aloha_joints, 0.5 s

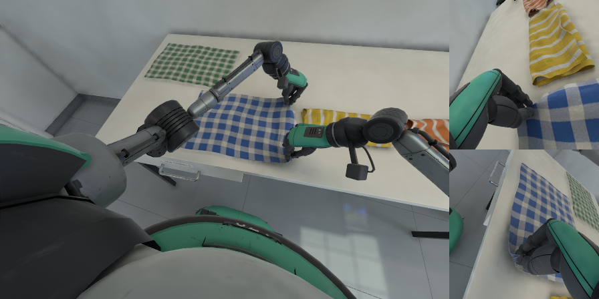R joints 35 55 -43 124 75 -66 -29, 377 -99 823, 0 -1 -100, 18 98 -1, 0, tips 14 42 124, 21 51 126, 4 43 124, -13 47 122, -28 49 109. L joints 59 2 -40 60 55 -65 -36, 608 -74 823, 3 -9 -100, -40 91 -9, 0, tips 17 -37 125, 21 -51 126, 3 -51 125, -13 -47 122, -28 -49 110. Torso joints 226. Base. Head 17 54. Camera 129 21 1256, 43 17 -89, 29 -96 -4
[1.024, 0.029, -0.693, 1.045, 0.963, -1.141, -0.636, 0.00, 0.017, -0.037, 0.125, 0.021, -0.051, 0.126, 0.003, -0.051, 0.125, -0.013, -0.047, 0.122, -0.028, -0.049, 0.110, 0.612, 0.951, -0.754, 2.167, 1.309, -1.155, -0.513, 0.00, 0.014, 0.042, 0.124, 0.021, 0.051, 0.126, 0.004, 0.043, 0.124, -0.013, 0.047, 0.122, -0.028, 0.049, 0.109, 0.226, 0.000, 0.000, 0.000, 0.300, 0.950]

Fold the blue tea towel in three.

[1.027, 0.035, -0.687, 1.055, 0.975, -1.153, -0.646, 0.00, 0.020, -0.075, 0.105, 0.019, -0.030, 0.116, 0.005, -0.040, 0.120, -0.013, -0.047, 0.122, -0.028, -0.049, 0.110, 0.628, 0.942, -0.754, 2.167, 1.317, -1.174, -0.511, 0.00, 0.020, 0.077, 0.105, 0.019, 0.029, 0.116, 0.005, 0.038, 0.120, -0.013, 0.047, 0.122, -0.028, 0.049, 0.109, 0.226, 0.000, 0.000, 0.000, 0.301, 0.950]
